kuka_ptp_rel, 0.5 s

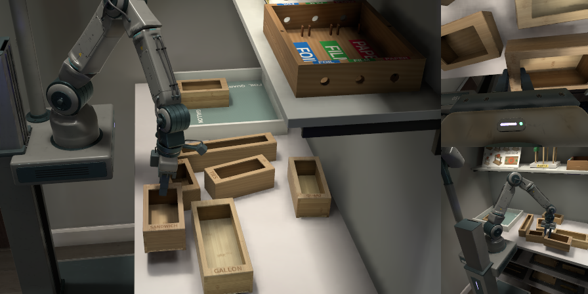R joints 21 30 -33 115 11 46 -59, 322 -332 116, -17 1 -98, -2 -100 -1, 24. Torso joints 571. Base. Camera 311 -1648 1081, 11 84 -54, 99 -13 0

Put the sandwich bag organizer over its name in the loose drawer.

PTP_REL {A1 -12.97, A2 -8.31, A3 -3.73, A4 3.67, A5 -2.22, A6 5.90, A7 17.82}
GRIP(0.2)
